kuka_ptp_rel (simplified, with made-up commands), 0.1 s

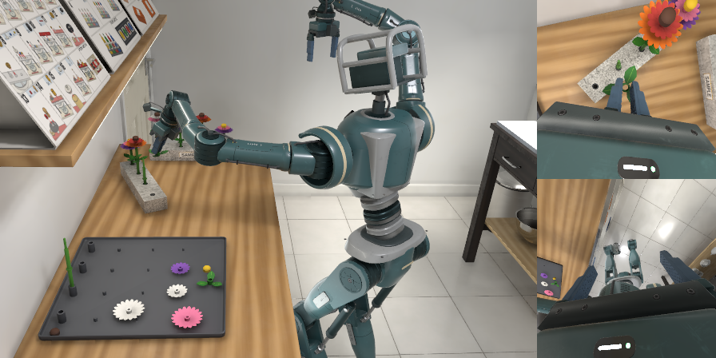R joints 160 15 -131 67 -26 108 -143, 395 -132 485, 0 0 -100, 0 -100 0, 110. L joints 97 53 -88 72 -107 81 45, 619 426 186, 39 20 -90, 44 -90 0, 14. Torso joints 386. Base. Camera -841 1236 899, 66 -61 -45, -66 -75 4

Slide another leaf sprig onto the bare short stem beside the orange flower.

R: PTP_REL {A1 0.04, A2 0.04, A3 0.00, A4 0.06, A5 0.00, A6 -0.01, A7 0.01}
L: PTP_REL {A1 -0.11, A2 -0.82, A3 0.16, A4 -2.88, A5 0.23, A6 -0.57, A7 -2.01}
L: GRIP(0.0)
